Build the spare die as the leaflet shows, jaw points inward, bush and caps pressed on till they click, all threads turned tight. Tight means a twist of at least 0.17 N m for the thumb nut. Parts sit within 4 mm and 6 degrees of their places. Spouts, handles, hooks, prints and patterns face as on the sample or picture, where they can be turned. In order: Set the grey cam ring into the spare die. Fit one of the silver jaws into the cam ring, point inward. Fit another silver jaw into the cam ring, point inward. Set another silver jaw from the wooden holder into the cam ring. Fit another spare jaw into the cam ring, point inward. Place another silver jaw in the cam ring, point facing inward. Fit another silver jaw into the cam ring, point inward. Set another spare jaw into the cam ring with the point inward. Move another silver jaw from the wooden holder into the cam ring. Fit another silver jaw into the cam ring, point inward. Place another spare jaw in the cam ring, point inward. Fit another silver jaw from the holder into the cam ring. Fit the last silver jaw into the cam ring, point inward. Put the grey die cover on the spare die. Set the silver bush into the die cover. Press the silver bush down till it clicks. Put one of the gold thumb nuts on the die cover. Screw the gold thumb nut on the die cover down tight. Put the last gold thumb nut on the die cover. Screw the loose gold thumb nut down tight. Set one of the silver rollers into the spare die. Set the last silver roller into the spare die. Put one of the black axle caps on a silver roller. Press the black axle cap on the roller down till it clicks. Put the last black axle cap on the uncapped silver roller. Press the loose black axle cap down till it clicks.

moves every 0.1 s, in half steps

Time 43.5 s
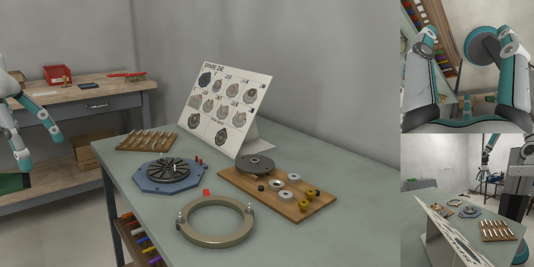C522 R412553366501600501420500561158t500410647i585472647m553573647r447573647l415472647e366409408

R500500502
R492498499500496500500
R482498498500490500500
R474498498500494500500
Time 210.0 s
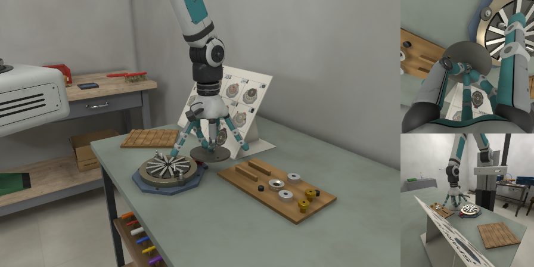C522 R499586440501600500485500599011t500487643i601467639m506511644r491511645l406470644e460437406

R396486493500510502500
R396490493500508502500
R400494494500506500500
R420504493500504500500
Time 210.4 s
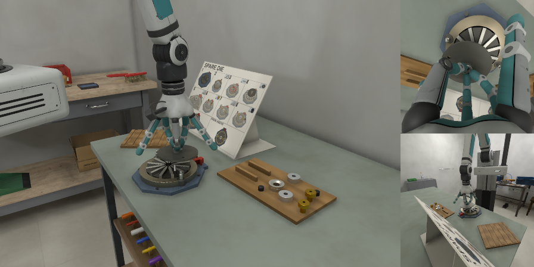C522 R477585440501600500491500600011t500487643i600467640m506511644r491511645l402468641e450430408

R446510493
R474508496
hold
hold
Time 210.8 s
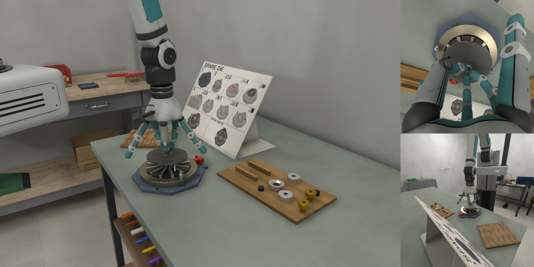C522 R472587439501600500491500600011t500487643i600467640m506511644r491511645l401468641e447430410

R500496496
hold
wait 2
R502496496
hold
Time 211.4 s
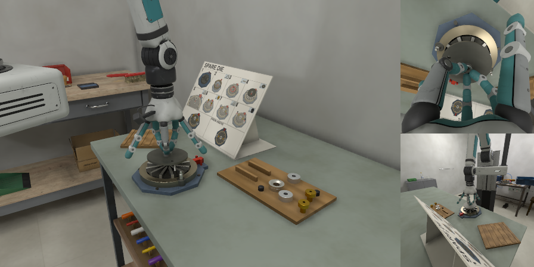C522 R473587439500600500491500600011t500487643i600467640m506511644r491511645l401468641e447430410

hold
hold
R496500498506484497500
R496506498511470493500
R498512496508478495500
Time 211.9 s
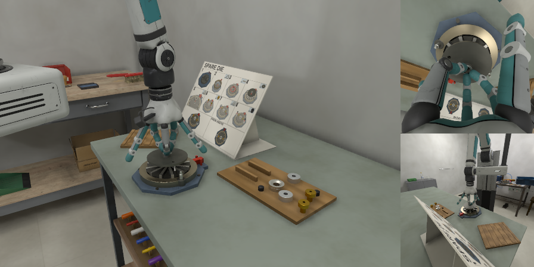C522 R472588439503600504480497598011t500487643i600467640m506511644r491511645l401468641e448430410

R498516496
R500518498
R500516498
R500508498
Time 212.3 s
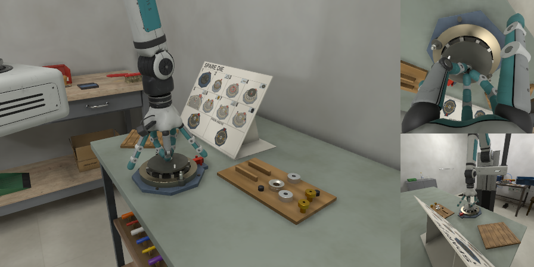C522 R472593439503600505477496597011t500487643i600467640m507511644r491511645l401468641e450433412

R498500498
hold
hold
R500500498t500522484m489482485
Rt500515490i503499498m493488490r510488490l496499497
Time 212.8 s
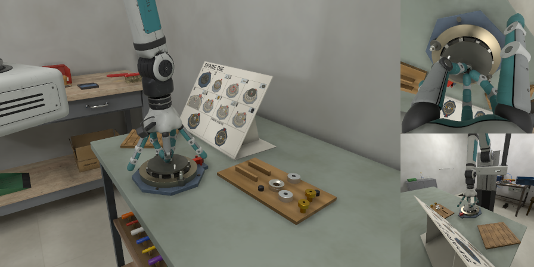C522 R472593439503600505477496597011t500487643i600467640m507511644r491511645l401468641e450434412

Rt500501499i509497493m501499498r502499498l493498494
Rt500491503m506507502r496507502l487496489
Rt500489504m507508503r495508502l487496489
Rt500487505i504499496m507508504r494508503l488496490
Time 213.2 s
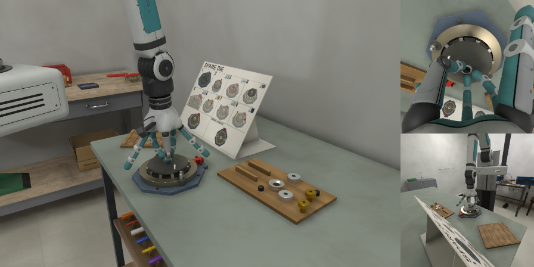C522 R472593439503600505477496597020t500483644i607465634m510515645r489515645l395466636e450434412

Rt500489504i504499496m504504502r497504501
Rt500498500m501501500l496499496
R500494498l498499498
R500482498t500503499l498499498
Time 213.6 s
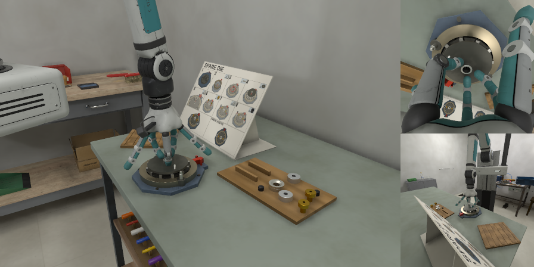C522 R472593439503600505477496597032t500475647i607465634m514519647r486519647l389464631e450434412

R500472498
R500478496l498500498
hold
hold
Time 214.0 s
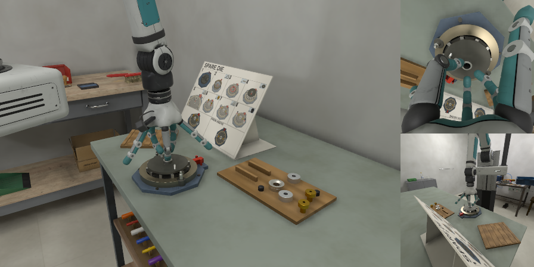C522 R472590439503600505477496597031t500476647i607465634m514519646r486519647l387464629e448431410

R500498500
R502496498t500498500m501502500r499502500
R521488492t500495500m503505500r497504500
R546480484500504502500t500492500m505507500r496506500
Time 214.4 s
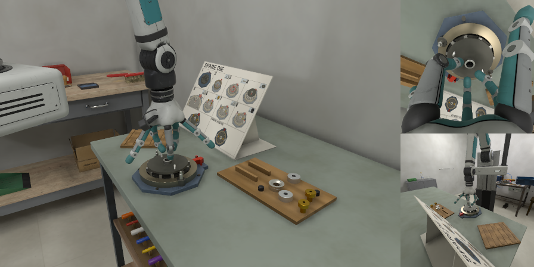C522 R475588438503600505477496597036t500473647i607465634m515521646r485521646l387464629e449430409

R579482473500520502500t500494500r496505500
R605490465500534502500
R620496460498546504500
R622498460498554504500
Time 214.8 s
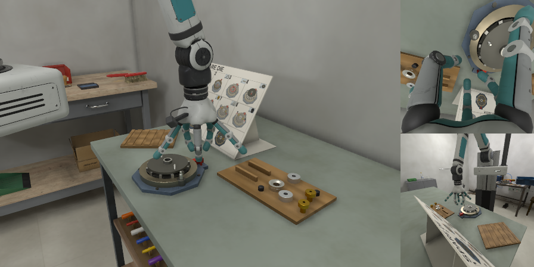C522 R498586431501600504505496600047t500469647i607465634m518526646r482525646l387464629e458432402

R620498460498556502500
R618498462498556502500
R618498462498556502500
R618502462496554502500
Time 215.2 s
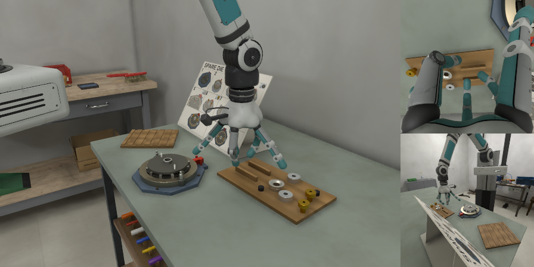C522 R524586422500600502546498589047t500469647i607465634m519526646r481525646l387464629e469440395

R613514463496546500500
R601528466498536500500
R568538476500520500500
R533542487500508498500
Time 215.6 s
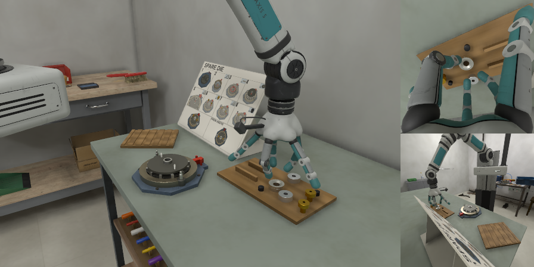C522 R542592416499600500565500576047t500469647i607465634m519526646r481525646l387464629e480453391

R510528497
R500508500
hold
hold
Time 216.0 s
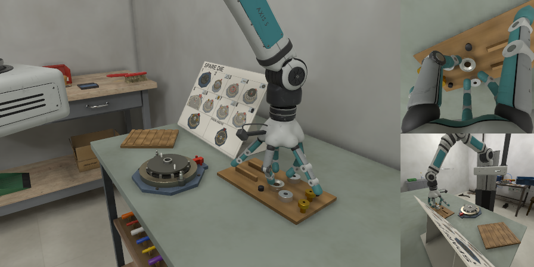C522 R544596416500600500565500576047t500469647i607465634m519526646r481525646l387464629e482456391

hold
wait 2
R496496502
hold
R498498500
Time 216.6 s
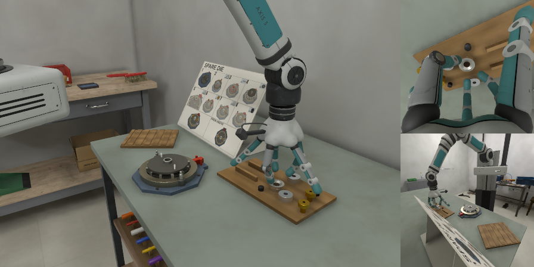C522 R544596416500600500565500576047t500469647i607465634m519526646r481525646l387464629e482455392

hold
hold
R498516498
R498530498
R498530500
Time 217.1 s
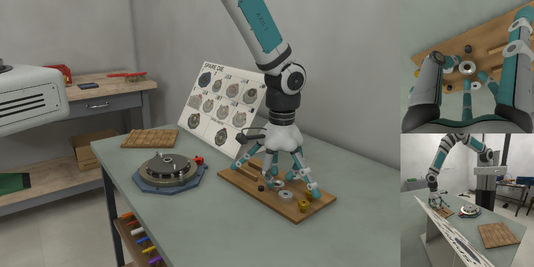C522 R544599416500600500565500576047t500469647i607465634m519526646r481525646l387464629e483458392

R498520500
hold
R496500498
hold
